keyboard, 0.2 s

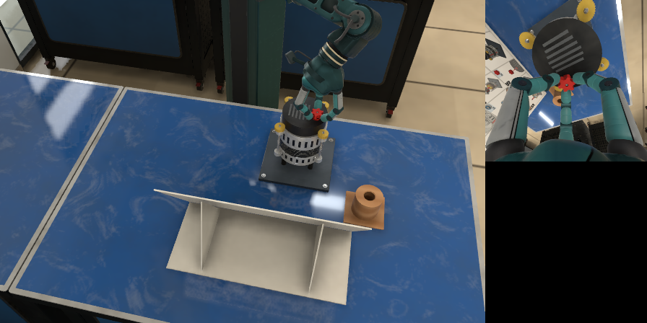R 172 769 771, 0 100 0, 94 0 34, 24, tips 0 -20 151, 19 11 152, -17 10 152. Base. Camera 981, -1 78 63, 100 1 0

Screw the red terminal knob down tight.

> e1 x1 thumb 0 -2 1 index 4 3 1 middle -5 3 2
